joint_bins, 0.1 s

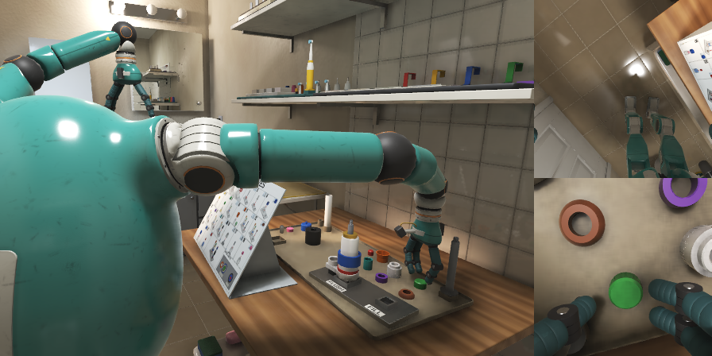R joints 48 88 -64 54 107 -70 -46, 371 -693 46, -1 -1 -100, 93 36 -1, 39, tips 0 -29 145, 12 27 146, -12 27 146. L joints 116 56 -67 71 -72 115 -43, 492 193 442, 0 0 -100, 0 -100 0, 126, tips 0 75 145, 12 -74 147, -12 -74 147. Torso joints 482. Base. Camera -503 -444 463, 96 18 -21, 19 -98 1

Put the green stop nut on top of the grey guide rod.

127 126 128 126 128 130 127 80 128 128 128 128 128 128 128 128 128 128 128 128 128 128 128 128 255 128 128 128 128 128 128 128 128 128 128 128 128 128
